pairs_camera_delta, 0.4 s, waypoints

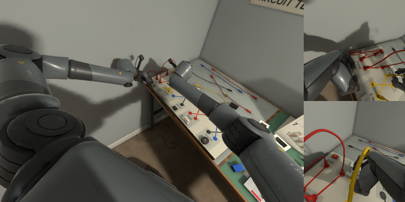R 172 -139 762, -28 34 90, 80 -43 41, 5, tips 17 31 108, 25 62 110, 6 43 70, -13 42 61. L 3 -125 746, 80 46 40, 27 32 -91, 10, tips 17 -27 108, 26 -64 109, 6 -44 75, -13 -40 67. Base. Head 28 52. Camera 1393, 0 -62 -79

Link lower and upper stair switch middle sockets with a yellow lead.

R: position x=-1 y=-4 z=-7 rotation rx=-7.9 ry=+7.0 rz=-5.6 grip=+1 thumb thumb_x=+0 thumb_y=+0 thumb_z=-1 index index_x=+0 index_y=+0 index_z=-1 middle middle_x=+0 middle_y=+0 middle_z=+5 ring ring_x=+0 ring_y=-1 ring_z=+5 | L: position x=+0 y=+0 z=+0 grip=-1 thumb thumb_x=+0 thumb_y=+0 thumb_z=+0 index index_x=+0 index_y=-1 index_z=+1 middle middle_x=+0 middle_y=+0 middle_z=+0 ring ring_x=+0 ring_y=+0 ring_z=-1 | base forward=+0 left=+0 turn_left=+0.0
